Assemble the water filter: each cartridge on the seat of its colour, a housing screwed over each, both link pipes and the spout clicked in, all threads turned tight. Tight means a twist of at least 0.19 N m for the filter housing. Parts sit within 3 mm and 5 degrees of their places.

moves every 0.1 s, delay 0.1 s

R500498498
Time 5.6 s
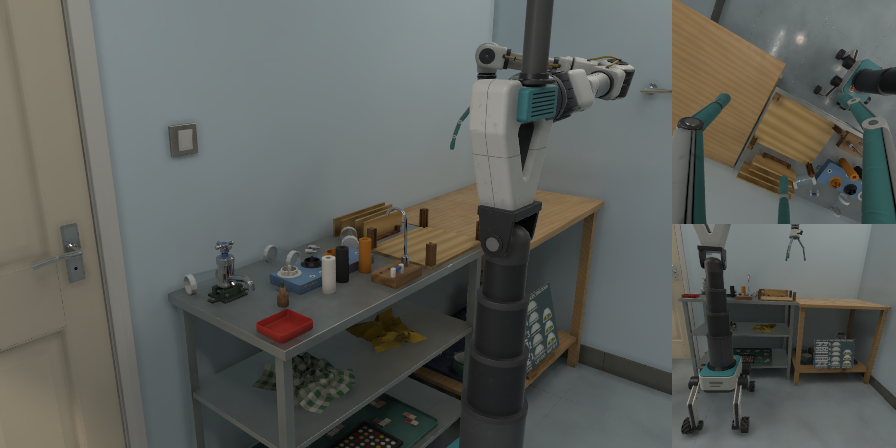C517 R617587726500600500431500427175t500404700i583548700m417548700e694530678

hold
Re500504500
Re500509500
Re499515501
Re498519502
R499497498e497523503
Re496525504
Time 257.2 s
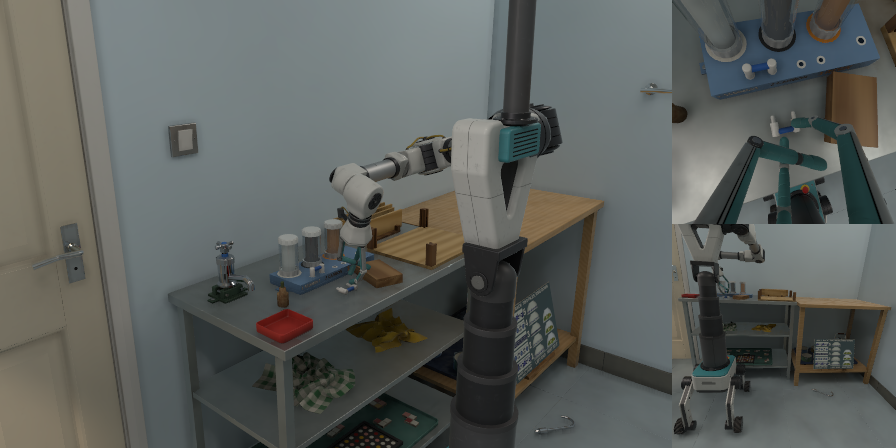C517 R506659632479590539597523499049t500554654i517510700m483510700e569583678

R503498502495532538500e505486508
R503502504493529537500e503487506
R502505505492526534500e499487503
R502506504493520527500e496487502
R501505503494514520500e494487500
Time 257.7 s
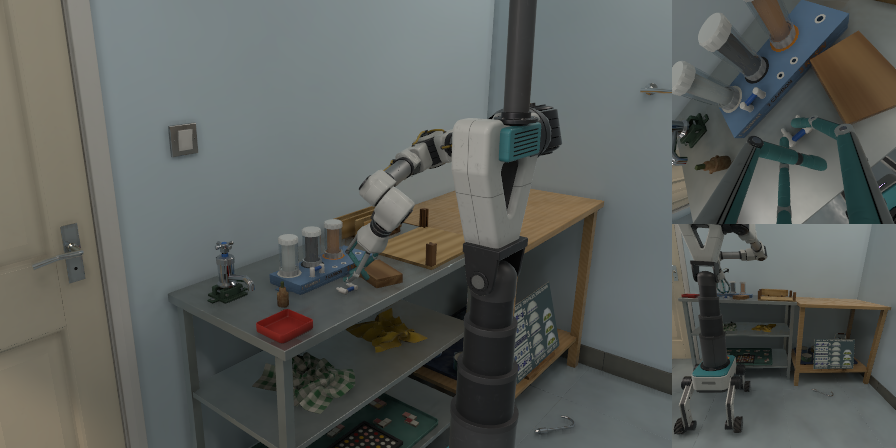C517 R505658634454575547565565460049t500554654i517510700m483510700e569578680

hold
R500500500498504505500
hold
hold
hold
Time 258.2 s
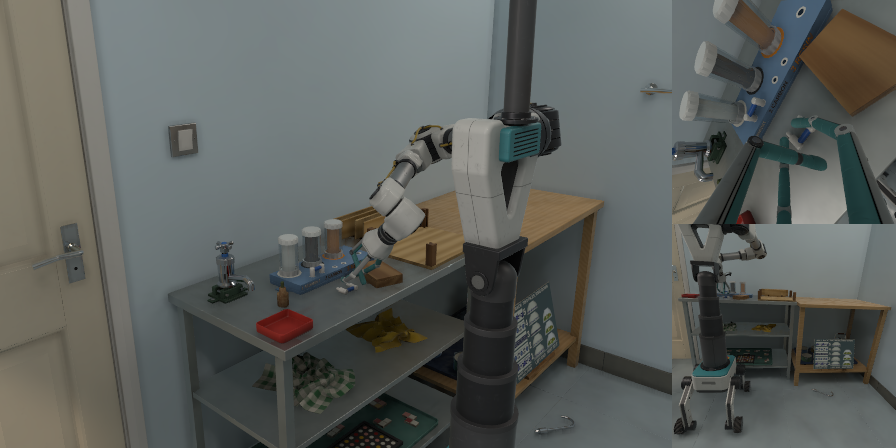C517 R505659635449571548551570451049t500554654i517510700m483510700e567576679

Ri512507500m488507500
Ri515509500m484509500
Ri515509500m484509500
Ri515509499m485508499
hold
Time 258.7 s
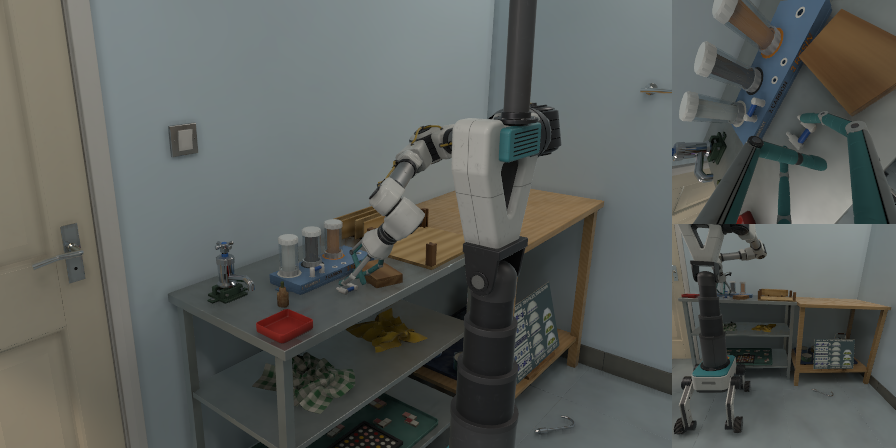C517 R505659635449571548551570451076t500554654i534520700m465520700e567576679

Rm494503500
Ri502501500
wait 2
R500503499501501500500e497499499
R500507499e493498495
R500513499501502501500e489497493
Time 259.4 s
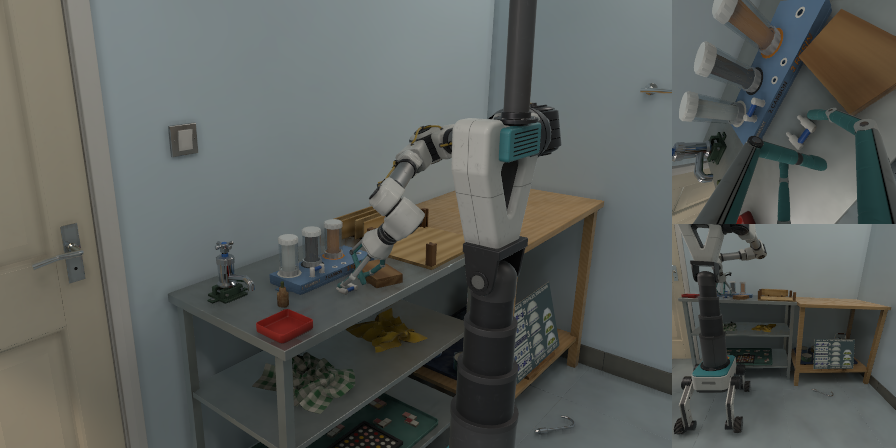C517 R505660635449571549551571451085t500554654i541524700m459523700e566576679

R500515498e490499493
R500514498
R500510499500501500500
R500506499
hold
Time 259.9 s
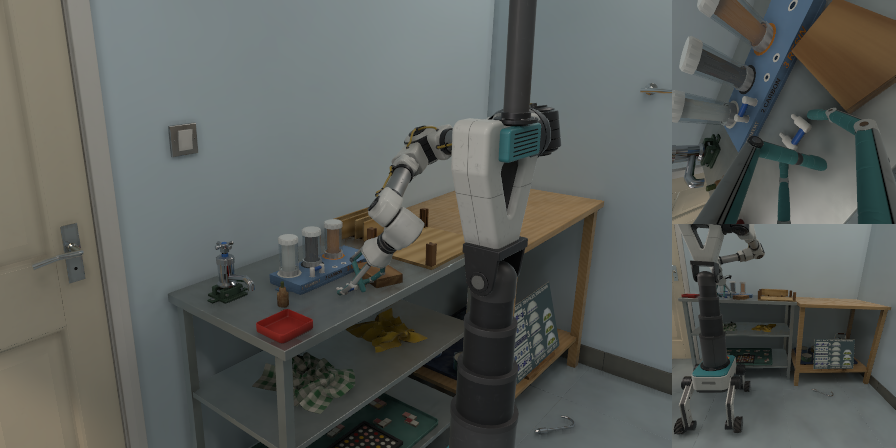C517 R505665635449570550550571450085t500554654i541524700m459523700e564576677

hold
hold
Ri494497500m506497500
Ri493497499m507497499
Ri493497499m507496499
Ri495497500m505497500
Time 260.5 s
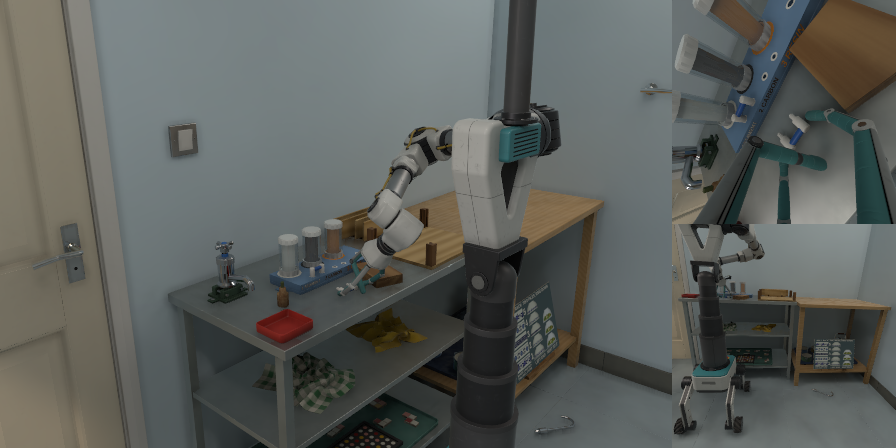C517 R505666635450570550550571450077t500554654i535521699m465520699e564576676

hold
Ri497498501
Ri497498500m503499500
Ri496498500m504499500
Ri495498500m506498500
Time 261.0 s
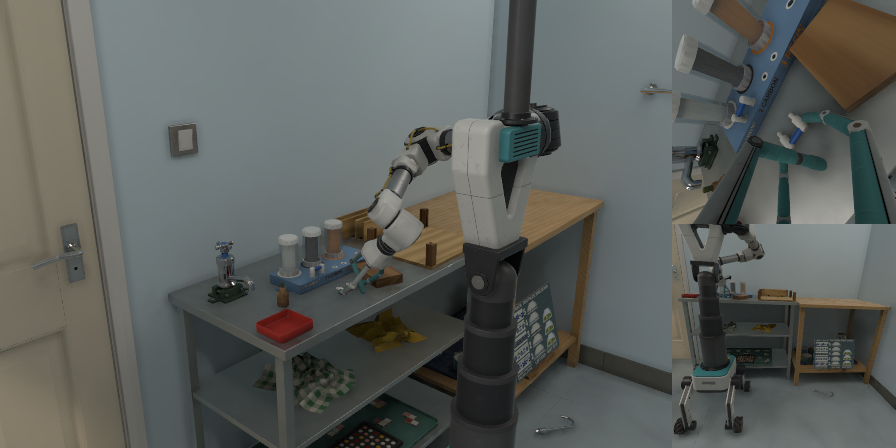C517 R505666635450570550550571450072t500554654i532518700m468518700e564576676

hold
Ri494499499m506499499
Ri494500499m505500499
Ri494501499m504501499
hold
R500497499501499499500
R500492499502497498500
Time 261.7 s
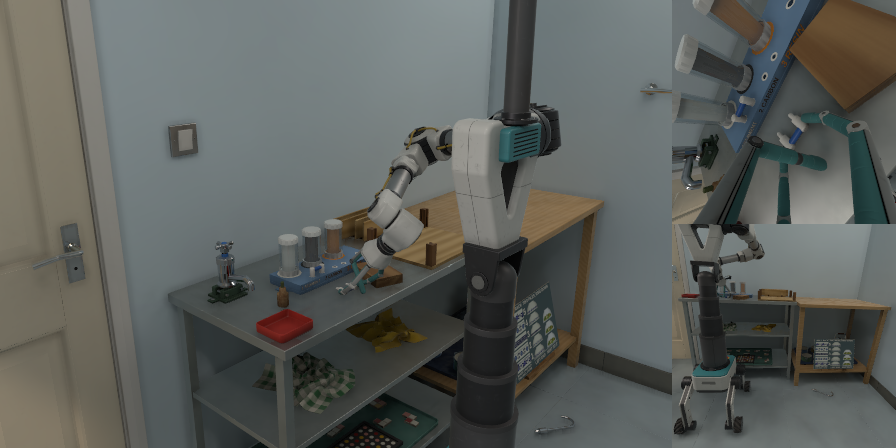C517 R505666635450570550550571450072t500554654i531519700m468518700e564576677

R500486500507490493500
R500481502514480486500
R499479506521470479500
R499480511526463474500e484440495
R499483514529460472500e483437491
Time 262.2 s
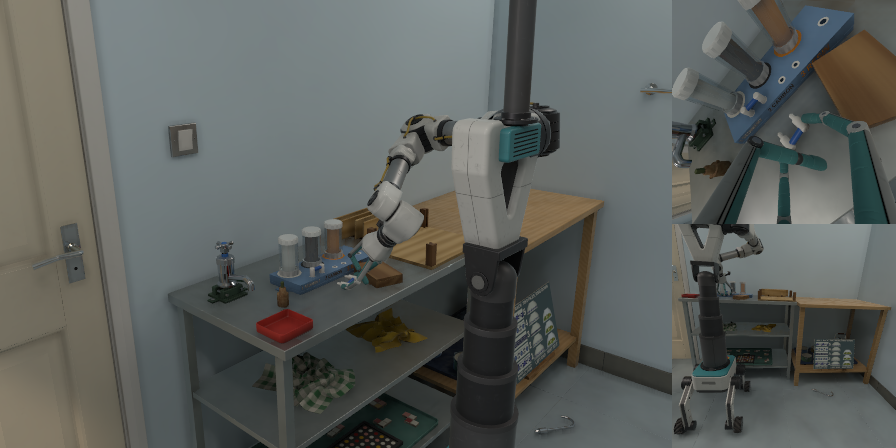C517 R505659637449570550574565484072t500554654i531519700m468519700e559562676

R500486516530458470500e484437486
R500490517530458470500e485441483
R499492518530458470500e485444478
R499494518530458470500e484445473
R499495517531457470500
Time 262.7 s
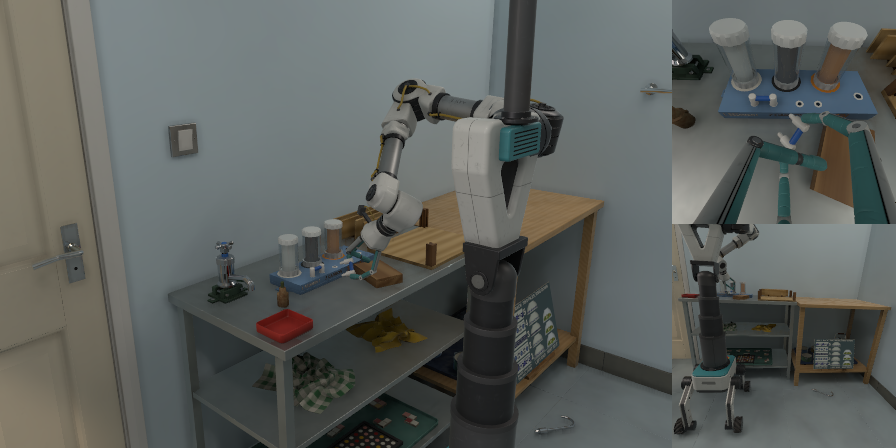C517 R504655644448570549581522554072t500554654i531519700m468519700e552538668

R500496517531457470500e486457470
R499497517531457470500e496472485
R499498518531458470500e508487504
R499499519531458470500e516497517
R499499520531457470500e519501520
